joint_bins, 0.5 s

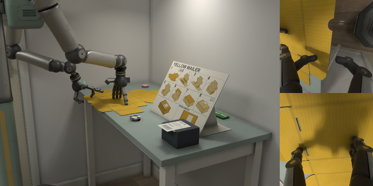R joints 23 -7 -23 58 -16 -80 -46, 545 -22 17, 2 1 -100, 7 100 1, 126, tips 0 -76 145, 23 75 146, 0 75 146, -23 74 146. L joints -15 18 -40 102 24 -58 17, 381 115 3, 42 -2 -91, -91 7 -42, 44, tips 0 32 129, 23 -101 131, 0 -30 131, -23 -101 131. Torso joints 924. Base. Camera -198 -1560 526, 48 84 -27, 87 -49 0

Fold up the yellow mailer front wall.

122 133 133 139 124 125 126 255 128 128 128 128 127 129 128 128 128 128 128 128 128 126 130 121 124 135 130 90 128 128 128 128 128 128 128 128 128 128 128 128 128 128 128 128
